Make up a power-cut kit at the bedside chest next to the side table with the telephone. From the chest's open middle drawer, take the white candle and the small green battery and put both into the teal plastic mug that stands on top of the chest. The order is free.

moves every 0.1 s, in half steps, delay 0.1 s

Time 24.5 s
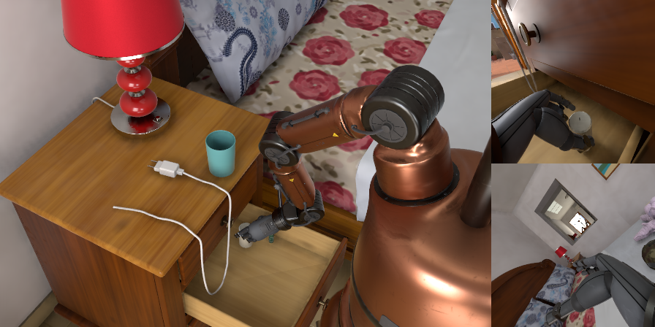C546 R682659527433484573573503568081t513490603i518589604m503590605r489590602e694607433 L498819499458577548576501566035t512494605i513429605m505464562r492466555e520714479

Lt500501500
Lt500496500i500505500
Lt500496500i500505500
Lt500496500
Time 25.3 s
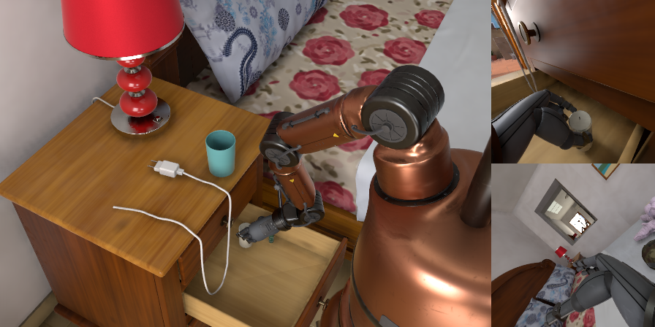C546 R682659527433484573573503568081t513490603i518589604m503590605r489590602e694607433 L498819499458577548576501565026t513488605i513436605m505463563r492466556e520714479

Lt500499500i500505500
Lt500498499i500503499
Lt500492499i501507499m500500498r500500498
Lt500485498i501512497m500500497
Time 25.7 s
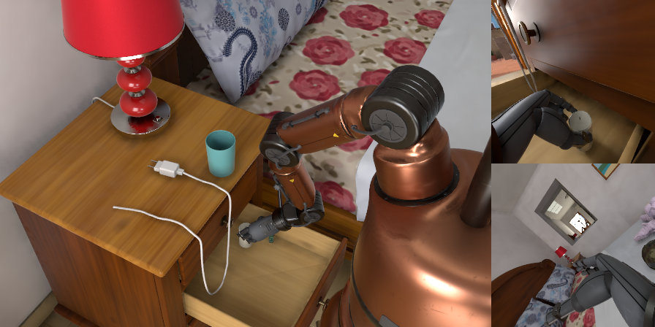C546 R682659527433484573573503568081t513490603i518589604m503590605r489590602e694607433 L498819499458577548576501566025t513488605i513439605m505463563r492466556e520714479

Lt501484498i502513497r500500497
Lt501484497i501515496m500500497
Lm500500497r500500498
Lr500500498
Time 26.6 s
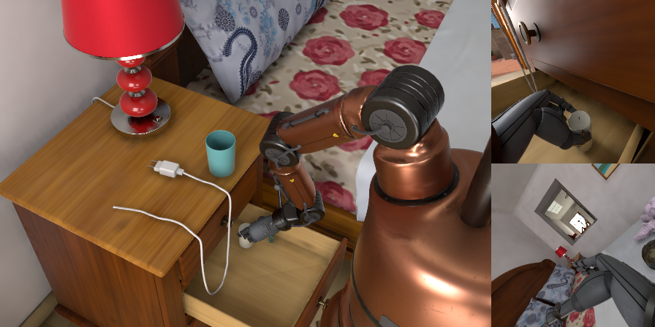C546 R682659527433484573573503568081t513490603i518589604m503590605r489590602e694607433 L498819499458577548576501565022t513486604i512439605m505463556r492466551e520714479

L530452486m500499498r500499498
L536432483502494502500
L540414484501490504500e467456511
L539404488503488505500e467454509
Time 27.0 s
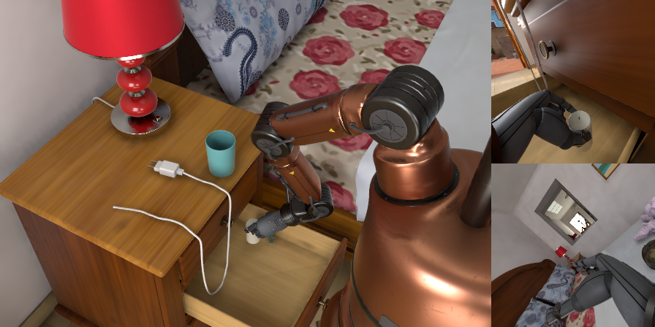C546 R682659527433484573573503568081t513490603i518589604m503590605r489590602e694607433 L504809496457576548574500567022t513486604i512439605m505462553r492465548e515707482

L535398489505486505500r500499499
L532396493505486507500
L530394494505486507500e485448523
L526396495507484508500e499438543
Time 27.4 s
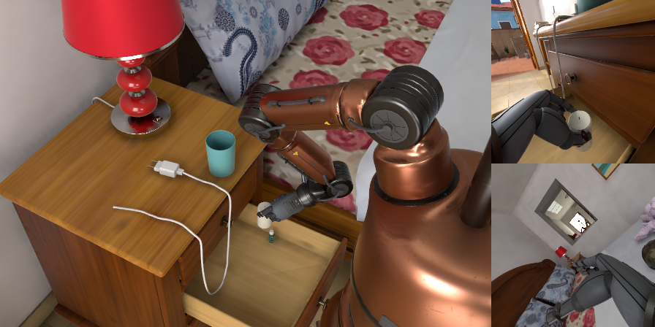C546 R682659527433484573573503568081t513490603i518589604m503590605r489590602e694607433 L512787494450573545567500574022t513486604i512439605m505462553r492465547e509697484

L524396495507484508500e512426560
L522394494504484509500e520416566
L518392494504482509500e525408563
L511392494506480510500e530398558
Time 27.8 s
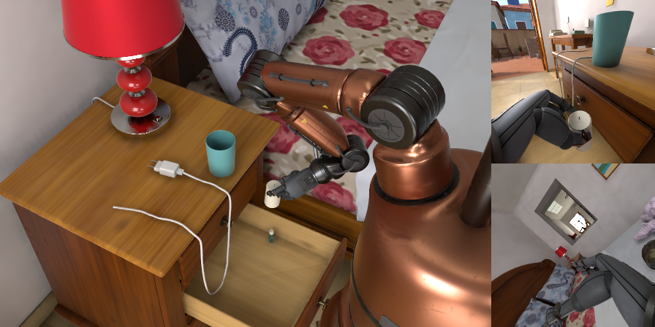C546 R682659527433484573573503568081t513490603i518589604m503590605r489590602e694607433 L517765492441569542558501581022t513486604i512439605m505462553r492464547e510681495

L507394495506478510500e536388551
Re500498500 L500392498505480507500e527380528
L493392496502482500500
L480392496499484496500
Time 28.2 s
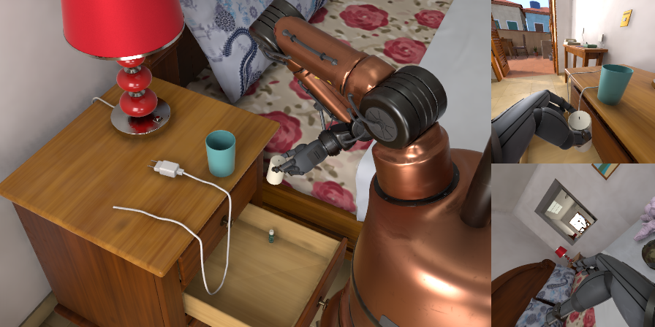C546 R682659527433484573573503568081t513490603i518589604m503590605r489590602e694607433 L518741491431563536546500589022t513486604i512439605m505462553r492464547e516657505

L468394497496486491500e482360443
L455400500495486487500e485354419
L440408501495486487500
L432422502495486487500
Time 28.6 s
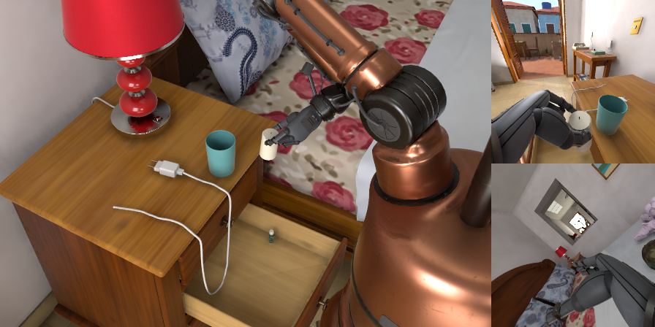C546 R682659527433484572573503568081t513490603i518589604m503590605r489590602e694607433 L512719490432569527536499593022t513486604i512439605m505462553r492464547e513627493

L428436503495488487500
L429456505496490489500
L439478507499492496500
L455496509498496498500
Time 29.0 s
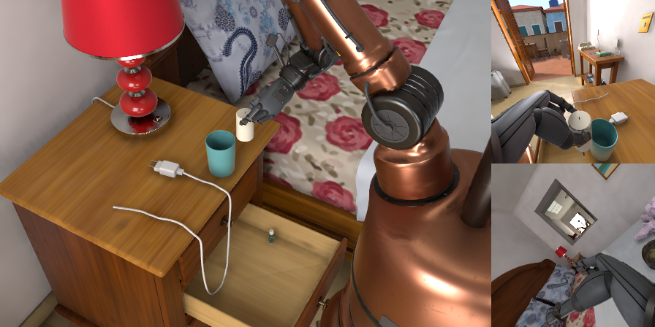C546 R682659527433484573573503568081t513490603i518589604m503590605r489590602e694607433 L497705490437576518527499596022t513486604i512439605m505462553r492464547e517605477

L472502506
L485502503
hold
L498500500
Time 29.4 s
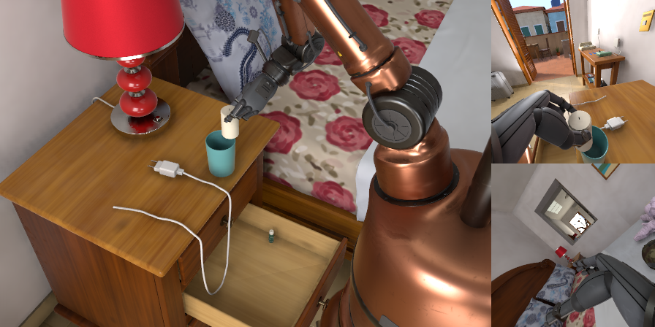C546 R682659527433484573573503568081t513490603i518589604m503590605r489590602e694607433 L490705492438577517526500597022t513486604i512439605m505462553r492464547e516605475

hold
L500500500
L500500500500498500500
hold
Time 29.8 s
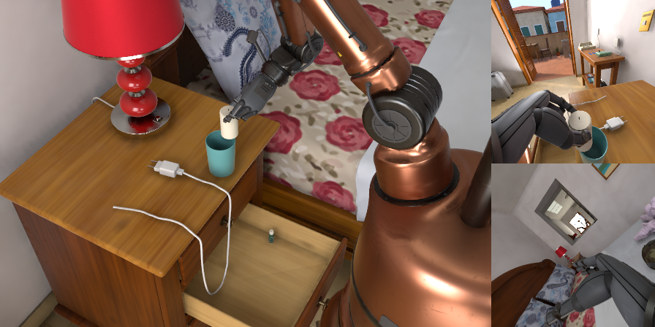C546 R682659527433484573573503568081t513490603i518589604m503590605r489590602e694607433 L490705492438577517526500597022t513486604i512439605m505462553r492464547e516605475

hold
L489502502
L479510504
L470526506e473528502
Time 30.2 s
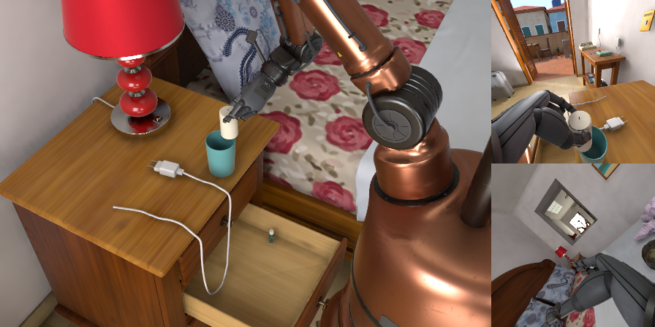C546 R682659527433484573573503568081t513490603i518589604m503590605r489590602e694607433 L489705492438577516525500597022t513486604i512439605m505462553r492464547e516606475

L470540506
L479552504
L493556503
L500552500t500485497r500499500
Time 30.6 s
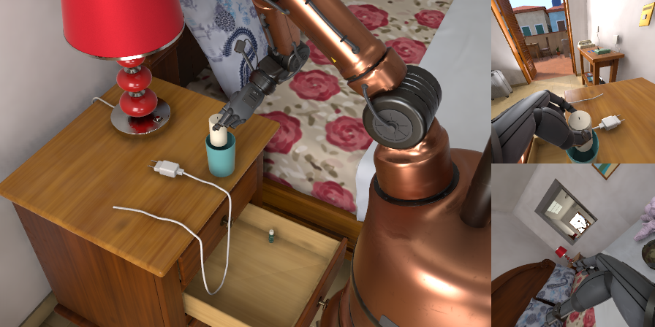C546 R682659527433484573573503568081t513490603i518589604m503590605r489590602e694607433 L483714493438577516525500597022t513486604i512439605m505462553r492464547e510614477

L500542498
L500528500
L500516498t500489498i502512497
L500508498t500496500i500504500
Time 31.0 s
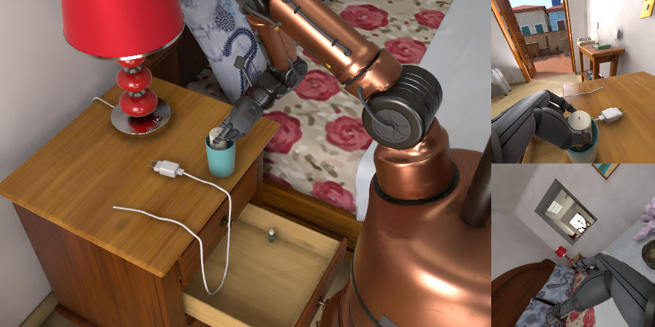C546 R682659527433484573573503568081t513490603i518589604m503590605r489590602e694607433 L483723493438577516525500597022t512486604i512439605m505462553r492463547e506622481

Lt501501500i500499500
Lt501503500i500496500
Lt501505500i500495500
Lt500506500i500492500m500501504r500502503
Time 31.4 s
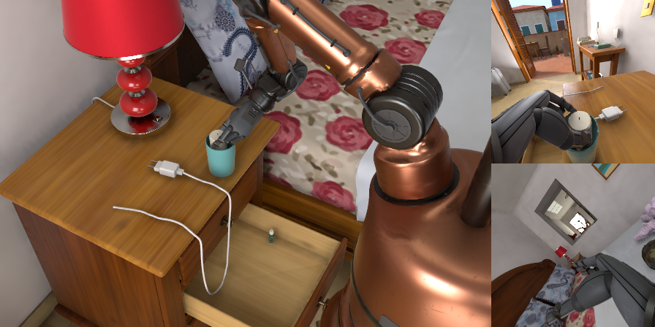C546 R682659527433484573573503568081t513490603i518589604m503590605r489590602e694607433 L483724493438577516525500597025t512488604i512437606m505462553r492463547e505623481

Lt500502500i500495500m500500505r500501504
Lm500500505r500501504
Lm500500505r500501505
Lm500501504
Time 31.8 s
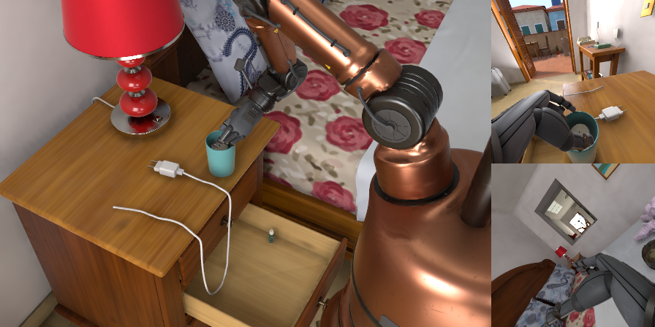C546 R682659527433484573573503568081t513490603i518589604m503590605r489590602e694607433 L483724493438577516525500597032t512492604i512431606m505462557r492465551e505623481

Lm500501504r500501504
hold
hold
L504488499
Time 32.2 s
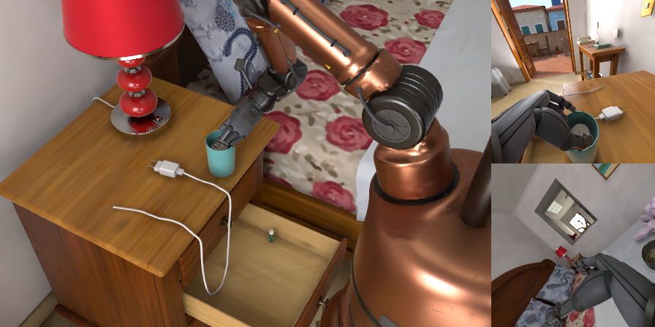C546 R682659527433484573573503568081t513490603i518589604m503590605r489590602e694607433 L483724493438577516525500597031t512491604i512431605m505464562r492466555e505623481

L511476498502504502500e506482491
L528468496501510504500
L548468494503516507500t500495500i500505500
L574490498506522511500
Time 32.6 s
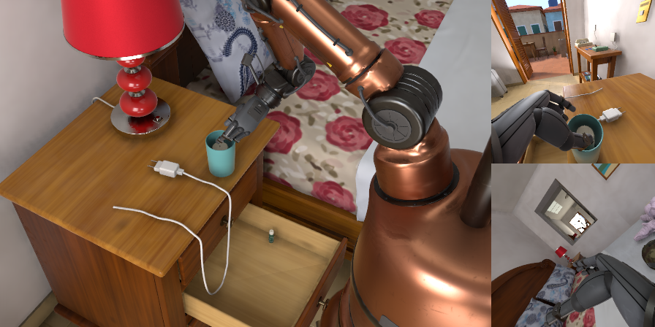C546 R682659527433484573573503568081t513490603i518589604m503590605r489590602e694607433 L488719492437575520530500595031t512491604i512431605m505464562r492466556e507620480

L590520499509528516500t500495500e503556554
L588552499509532516500t500497500i501503500e496608573
L578574499509532516500t500492499i501508499m500500499r500500498e504642583
L562586499507530514500t500498500i500503500m499500500r500501500e527646582
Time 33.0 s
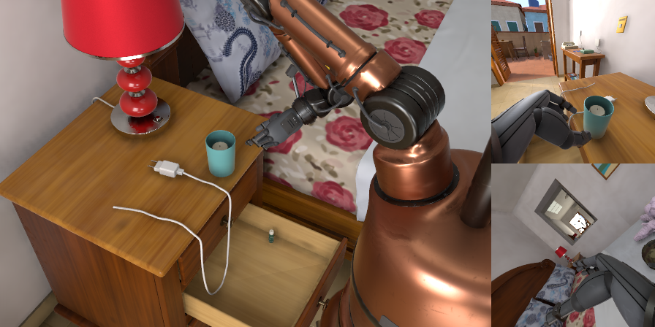C546 R682659527433484573573503568081t513490603i518589604m503590605r489590602e694607433 L506725492436566538550499587023t513486604i513436606m505464562r492466556e509630490

L547592500506530510500t500501500i500499500m500500501r500501500e555628577
L531586499501534504500t500503500m500500501r500500501e560600562
L519580498496536499500t500502500
L513582497493536496500
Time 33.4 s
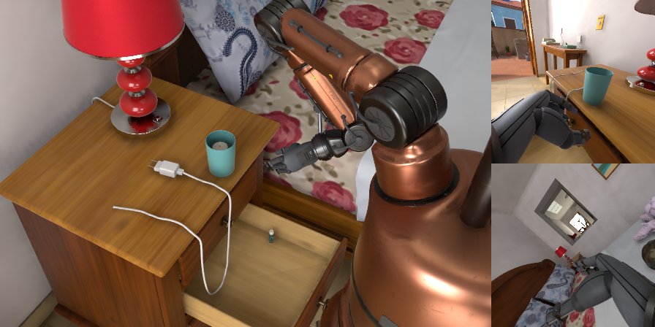C546 R682659527433484573573503568081t513490603i518589604m503590605r489590602e694607433 L515744493443561555569500572022t512485604i513437605m505464563r492467555e518658507

L511588498491536496500
L508594500493538496500
L504598499493538494500
L500604498493536494500
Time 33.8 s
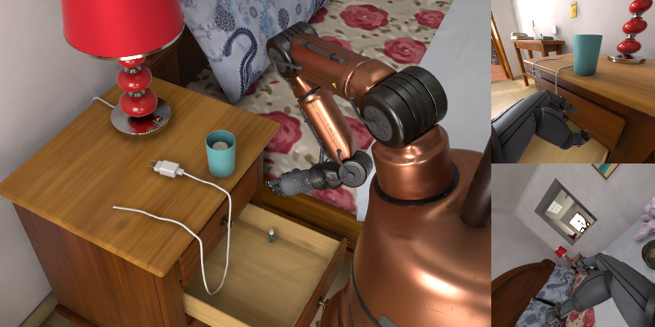C546 R682659527433484573573503568081t513490603i518589604m503590605r489590602e694607433 L517764493461566564586502550022t512485604i513437605m505464563r492466556e525676509

L498606498493536496500
L496610499493536496500
L494608501493534496500e518578465
L492598500493532496500e505566460
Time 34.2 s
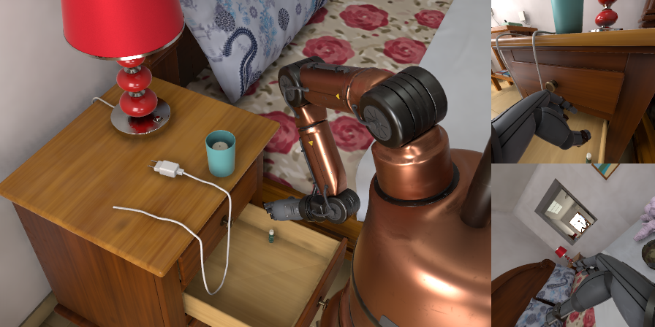C546 R682659527433484573573503568081t513490603i518589604m503590605r489590602e694607433 L517788494481570569597501525022t512485604i513437605m505464563r492466556e531695505

L492588500495528497500e507558460
L495578505497520497500
L496570509498514500500
L497564514498510500500
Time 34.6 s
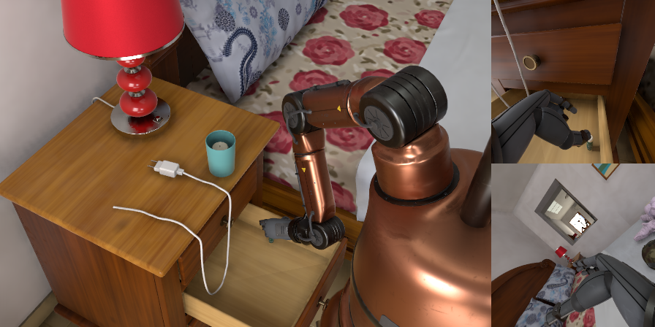C546 R682659527433484573573503568081t513490603i518589604m503590605r489590602e694607433 L516807495495572569600500507022t512485604i513437605m505464563r492466556e533708497

L497554514498506500500
L498536510500504500500
L499520506500502500500
L499510504
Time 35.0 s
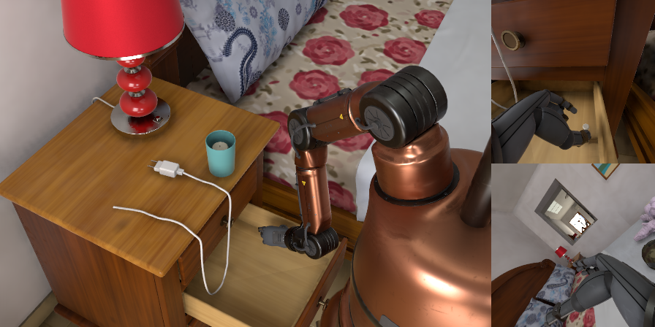C546 R682659527433484573573503568081t513490603i518589604m503590605r489590602e694607433 L516817497499573569600500502022t512485604i513437605m505464563r492466556e536716491

hold
hold
L500500500
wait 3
L501506504t500495500i500505500
L502514511500502500500
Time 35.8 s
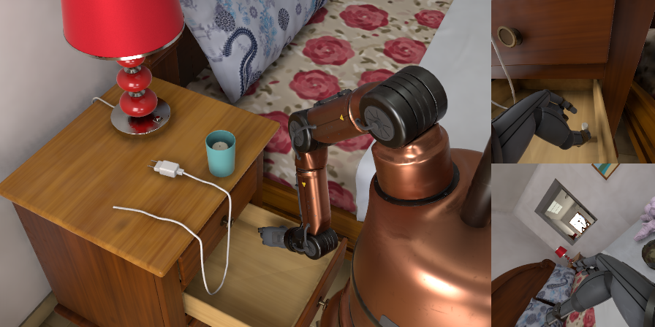C546 R682659527433484573573503568081t513490603i518589604m503590605r489590602e694607433 L516818498499573568600500502022t512485604i513437605m505464563r492466556e537716491

L502522511
L502524509t500496499i500504499m500500499
L501520504t500499500i500501500m500500499
L500512502t500498500i500504499
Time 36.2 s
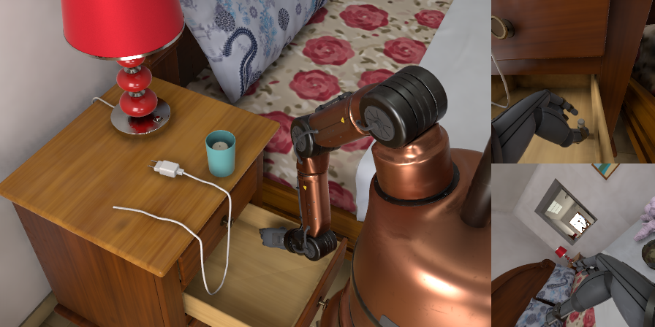C546 R682659527433484573573503568081t513490603i518589604m503590605r489590602e694607433 L516822500499573568600500501015t513480604i513441605m505464562r492466556e539719488

L500506498t501494499i501507498m500500498r500500498
Lt500501500i500499500m500500501r500501500
L500500500t500501501r500500501
Lt499498501i499500501r500500501
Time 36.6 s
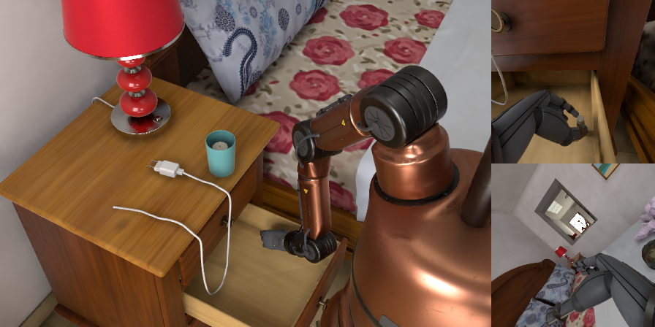C546 R682659527433484573573503568081t513490603i518589604m503590605r489590602e694607433 L516824500499573568600500501008t513476604i514446604m505464561r492466554e539720487

Lt500497501
Lt500495500
Lt500494500i500504500
Lt500494500
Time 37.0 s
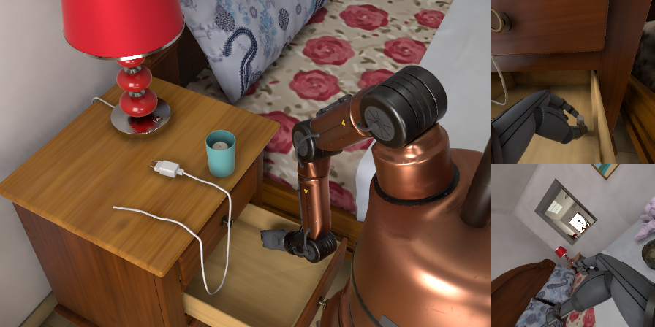C546 R682659527433484573573503568081t513490603i518589604m503590605r489590602e694607433 L516824500499573568600500501008t513475605i513446605m505464563r492466556e539720487

Lt500495500i501504501
Lt500498500i500501500
Lt500496498i501505498m500500499r500500499
Lt501492497i501509497m500500497r500500497
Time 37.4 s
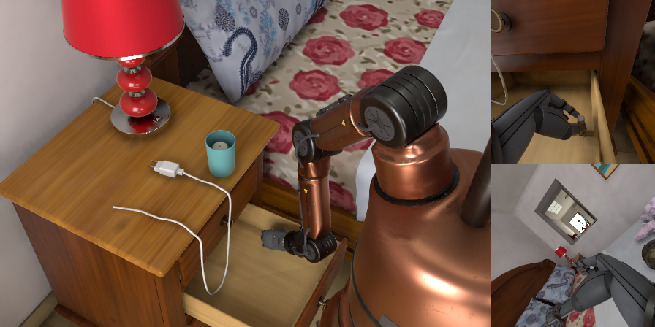C546 R682659527433484573573503568081t513490603i518589604m503590605r489590602e694607433 L516824500499573568600500501003t513471605i513447606m505464563r492466556e539720487

Lt501490496i502510496
Lt501490497i501509497m500500497
Lm500500497r500500498
Lt501490497r500500498
